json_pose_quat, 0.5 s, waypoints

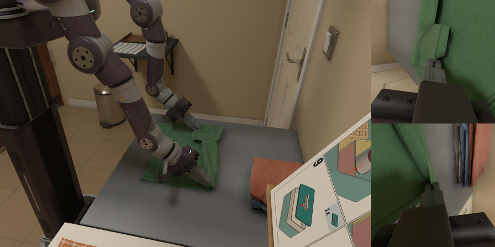R 568 -159 830, 76 4 -65, 65 -2 76, 4. L 492 120 837, 75 -12 -66, -66 -4 -75, 3. Base. Camera 618 -762 1424, -16 83 -54, 98 19 1
{"right": {"position": [0.568, -0.159, 0.830], "rotation": [0.277, 0.643, 0.642, 0.311], "gripper": 0.004}, "left": {"position": [0.492, 0.120, 0.837], "rotation": [0.246, -0.641, 0.646, -0.334], "gripper": 0.003}, "base": [0.000, 0.000, 0.000]}

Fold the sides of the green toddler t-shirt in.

{"right": {"position": [0.568, -0.160, 0.830], "rotation": [0.279, 0.643, 0.641, 0.314], "gripper": 0.000}, "left": {"position": [0.489, 0.121, 0.834], "rotation": [0.247, -0.640, 0.645, -0.336], "gripper": 0.001}}
